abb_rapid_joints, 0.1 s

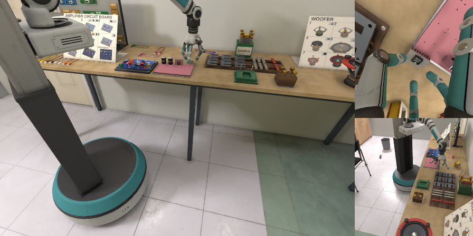R joints 9 70 55 0 55 -115, 750 -104 827, 0 0 -100, -28 96 1, 56, tips 0 -37 147, 113 -37 129, 21 29 146, -21 29 146, -111 -36 131. Torso joints 734. Base. Camera -81 -889 1239, 52 58 -63, 74 -67 -1
MoveAbsJ [8.7,70.3,55.3,0.3,54.6,-114.9], vmax, fine, tool0;
g_MoveTo 56.4;
Set_thumb [0.0,-36.5,146.5];
Set_index [112.9,-36.5,129.2];
Set_middle [21.3,29.1,146.3];
Set_ring [-21.5,28.9,146.1];
Set_little [-111.3,-36.4,130.6];
Set_torso [734.3];
Set_base [0.0,0.0,0.0];

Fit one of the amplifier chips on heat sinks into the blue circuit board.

MoveAbsJ [8.7,71.0,54.5,0.4,54.3,-118.0], vmax, fine, tool0;
g_MoveTo 56.5;
Set_thumb [0.0,-36.6,146.5];
Set_index [113.1,-36.7,129.2];
Set_middle [20.6,28.5,146.4];
Set_ring [-20.8,28.3,146.2];
Set_little [-113.0,-37.0,129.3];
